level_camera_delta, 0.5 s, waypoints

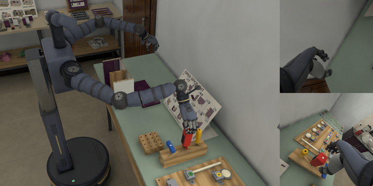R 266 970 932, 0 100 0, 42 0 -91, 65, tips 15 7 124, 21 87 125, 4 87 125, -12 88 122, -28 89 109. L 99 969 1750, -3 94 33, -100 -1 -8, 35, tips 15 -22 124, 24 -72 126, 7 -71 125, -10 -40 67, -22 -39 60. Base. Camera 2086, 0 63 78, 100 -1 0

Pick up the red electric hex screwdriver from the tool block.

R507535495499521500501t500500500i500500500m500500500r500500500l500500500 L500500500500500500499t500500500i500500500m500500500r500500500l500500500 B500500500
